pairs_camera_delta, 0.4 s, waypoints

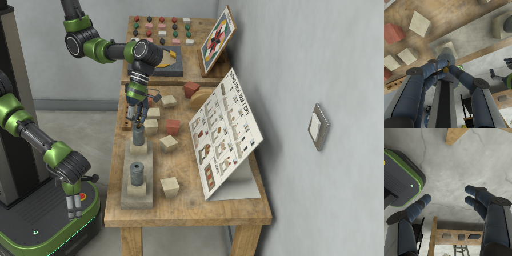R -391 259 1306, -13 83 55, 38 55 -74, 65, tips 0 -42 145, 12 40 146, -12 40 146. L -186 -27 1365, -7 78 62, -43 54 -72, 1, tips 0 9 145, 12 -9 146, -12 -9 147. Base. Camera 1772, 7 -78 -62

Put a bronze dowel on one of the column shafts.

R: position x=+0 y=+0 z=+0 rotation rx=+0.0 ry=+0.0 rz=-0.4 grip=+1 thumb thumb_x=+0 thumb_y=+0 thumb_z=+0 index index_x=+0 index_y=+0 index_z=+0 middle middle_x=+0 middle_y=+0 middle_z=+0 | L: position x=-1 y=+8 z=+6 rotation rx=-0.1 ry=-0.2 rz=+0.0 grip=-1 thumb thumb_x=+0 thumb_y=-3 thumb_z=-1 index index_x=+0 index_y=+2 index_z=-1 middle middle_x=+0 middle_y=+3 middle_z=-1 | base forward=+0 left=+0 turn_left=+0.0
